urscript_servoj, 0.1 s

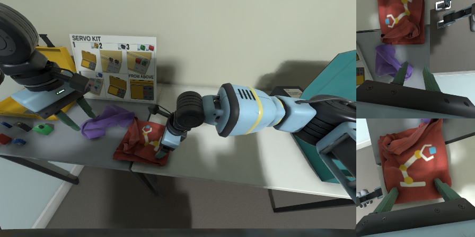R joints 117 20 -89 108 78 -65 10, 460 58 25, 7 42 -90, 98 -18 0, 95. L joints 133 58 -78 118 102 -104 -53, 451 271 165, 1 0 -100, -91 42 -1, 40. Torso joints 274. Base. Head 0 49. Camera 231 0 422, 66 0 -75, 0 -100 0
servoj([2.0429, 0.3435, -1.5579, 1.8884, 1.3632, -1.1422, 0.1718]) # right
rq_move(34) # right
servoj([2.3151, 1.0111, -1.3643, 2.0617, 1.7749, -1.8146, -0.9181]) # left
rq_move(163) # left
set_torso([0.274])
set_base([0.000, 0.000, 0.0000])
set_head([-0.0004, 0.8500])

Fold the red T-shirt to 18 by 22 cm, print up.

servoj([2.0395, 0.3461, -1.5595, 1.8877, 1.3633, -1.1405, 0.1691]) # right
